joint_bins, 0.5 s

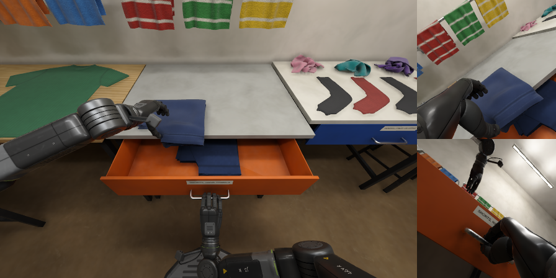R joints 29 14 -99 85 -87 -99 109, 379 9 40, 95 -1 -32, 32 1 95, 0, tips 15 41 123, 21 50 124, 5 46 123, -12 51 121, -27 57 110. L joints 77 55 -66 121 41 -65 60, 548 167 271, 27 -15 -95, -94 15 -30, 75, tips 15 -2 124, 21 -92 125, 4 -91 125, -13 -92 121, -27 -93 108. Torso joints 192. Base. Head 0 40. Camera 152 1 642, 66 0 -75, 0 -100 0

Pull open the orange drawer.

91 131 140 136 90 129 118 0 128 128 129 128 128 128 128 128 128 128 128 129 128 128 128 128 128 128 127 128 128 128 198 128 128 128 128 128 128 128 128 128 128 128 128 128 128 128 128 128 128 128 128 128
